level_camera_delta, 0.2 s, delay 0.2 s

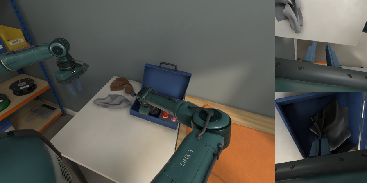R 86 573 529, 16 89 42, 32 -45 83, 2. L -269 420 493, 8 100 -3, -45 1 -89, 26. Base. Camera 605, 3 64 77, 100 -5 0

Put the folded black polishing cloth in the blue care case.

R499504499500500500498 B500500500
